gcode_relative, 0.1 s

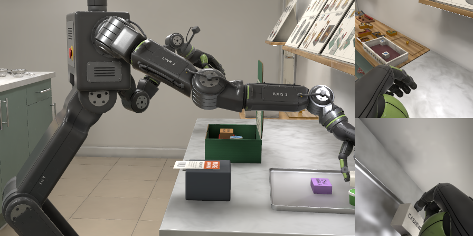R 571 -647 47, -23 -35 -91, 83 -56 0, 21, tips 15 21 124, 15 71 125, 7 44 63, -10 42 57, -21 41 52. L 559 301 230, 41 -53 -74, -79 -61 0, 62, tips 15 -9 125, 21 -85 126, 4 -86 125, -12 -86 122, -27 -88 109. Base. Camera -244 -1741 415, 29 94 -17, 96 -30 0

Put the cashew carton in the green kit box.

T1 G91 G1 X-4.0 Y6.1 Z18.3 A0.0 B0.0 C1.5 S6.2
T1 M100 (little) -0.4 0.9 -0.7
